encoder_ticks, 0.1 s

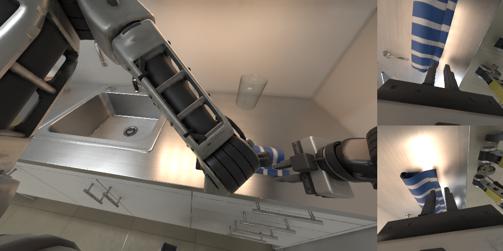R joints 118 68 -122 139 -99 58 -25, 352 -183 953, 29 27 -92, -95 -8 -32, 22. L joints 123 1 -116 128 77 -69 44, 332 0 948, 50 4 -86, -86 -8 -50, 19. Torso joints 396. Base. Camera 122 19 1277, 73 18 -66, 24 -97 0
3393,2822,661,3630,926,2711,1765,22,3449,2055,724,3506,2925,1260,2543,19,396,0,0,2048

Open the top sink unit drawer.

3435,2772,722,3582,1064,2760,1741,30,3477,2154,774,3488,3057,1269,2386,26,396,0,0,2048
